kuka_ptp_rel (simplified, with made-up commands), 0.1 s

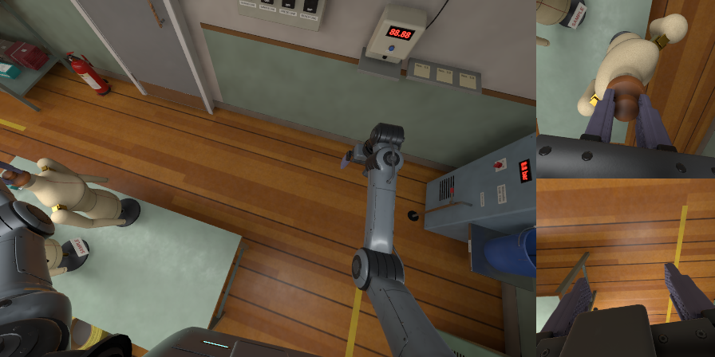R joints 30 1 1 71 0 -101 -1, 596 -259 425, 0 0 -100, 0 -100 0, 94. L joints 33 51 37 44 49 -106 153, 298 834 550, 0 0 -100, 98 -18 0, 28. Torso joints 778. Base. Camera 215 11 1136, 36 7 -93, 19 -98 0

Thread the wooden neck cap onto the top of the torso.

R: PTP_REL {A1 -0.05, A2 0.01, A3 0.01, A4 0.02, A5 0.00, A6 0.03, A7 -0.01}
L: PTP_REL {A1 0.23, A2 -0.08, A3 0.30, A4 -0.57, A5 -0.97, A6 0.46, A7 0.73}
L: GRIP(0.4)
